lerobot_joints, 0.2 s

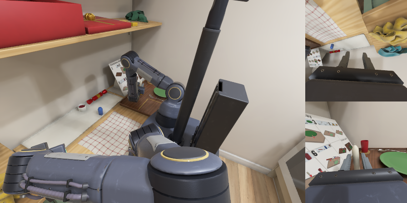R joints -4 71 -31 109 -110 81 3, 426 -484 860, 23 -97 0, -97 -23 0, 32. L joints -43 -32 -72 121 -8 41 -69, 345 373 1010, 58 -38 -72, 54 84 0, 40. Torso joints 509. Base. Camera -40 505 1472, 26 -77 -58, -91 -39 11
{"right_j1.pos": -3.9, "right_j2.pos": 71.4, "right_j3.pos": -31.0, "right_j4.pos": 109.2, "right_j5.pos": -109.7, "right_j6.pos": 81.3, "right_j7.pos": 3.3, "right_grip.pos": 29, "left_j1.pos": -42.5, "left_j2.pos": -31.9, "left_j3.pos": -72.1, "left_j4.pos": 121.5, "left_j5.pos": -8.4, "left_j6.pos": 41.3, "left_j7.pos": -68.9, "left_grip.pos": 36, "t1.pos": 509.1, "forward.pos": 0.0, "left.pos": 0.0, "turn_left.pos": 0.0}

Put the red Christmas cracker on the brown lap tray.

{"right_j1.pos": -7.6, "right_j2.pos": 70.0, "right_j3.pos": -28.6, "right_j4.pos": 112.2, "right_j5.pos": -106.1, "right_j6.pos": 82.9, "right_j7.pos": 3.1, "right_grip.pos": 43, "left_j1.pos": -42.5, "left_j2.pos": -31.9, "left_j3.pos": -72.1, "left_j4.pos": 121.5, "left_j5.pos": -8.4, "left_j6.pos": 41.3, "left_j7.pos": -68.9, "left_grip.pos": 36, "t1.pos": 509.1, "forward.pos": -0.2, "left.pos": 0.1, "turn_left.pos": 0.0}
